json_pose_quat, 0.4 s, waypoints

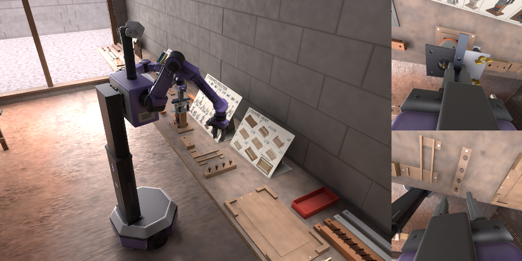R 333 -502 251, -1 0 -100, 30 -95 -1, 43. L 436 75 245, 0 -1 -100, -14 -99 1, 15. Base. Camera -543 -1534 1131, 48 70 -52, 82 -57 -1
{"right": {"position": [0.333, -0.502, 0.251], "rotation": [0.003, -0.989, -0.150, 0.002], "gripper": 0.043}, "left": {"position": [0.436, 0.075, 0.245], "rotation": [0.003, 0.998, -0.069, 0.002], "gripper": 0.015}, "base": [0.000, 0.000, 0.000]}

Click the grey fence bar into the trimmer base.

{"right": {"position": [0.333, -0.501, 0.251]}, "left": {"position": [0.436, 0.075, 0.247], "rotation": [0.003, 0.998, -0.069, 0.001], "gripper": 0.030}}
